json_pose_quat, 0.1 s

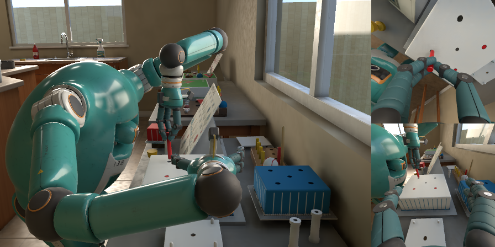R 475 -262 211, -28 95 -14, 96 28 0, 126, tips 0 -73 145, 12 72 146, -12 71 147. L 308 -34 183, -5 -3 -100, 78 -62 -2, 0, tips 0 8 144, 12 -2 145, -12 -8 146. Base. Camera 623 -939 474, -27 93 -26, 96 28 -2
{"right": {"position": [0.475, -0.262, 0.211], "rotation": [0.524, -0.453, -0.604, -0.394], "gripper": 0.126, "thumb": [0.000, -0.073, 0.145], "index": [0.012, 0.072, 0.146], "middle": [-0.012, 0.071, 0.147]}, "left": {"position": [0.308, -0.034, 0.183], "rotation": [0.002, 0.900, 0.435, -0.030], "gripper": 0.000, "thumb": [0.000, 0.008, 0.144], "index": [0.012, -0.002, 0.145], "middle": [-0.012, -0.008, 0.146]}, "base": [0.000, 0.000, 0.000]}

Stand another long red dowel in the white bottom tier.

{"right": {"position": [0.475, -0.262, 0.210], "index": [0.012, 0.071, 0.146], "middle": [-0.012, 0.072, 0.146]}, "left": {"position": [0.308, -0.033, 0.178], "rotation": [0.004, 0.899, 0.435, -0.046], "thumb": [0.000, 0.003, 0.142], "index": [0.012, 0.000, 0.143], "middle": [-0.012, -0.001, 0.144]}}
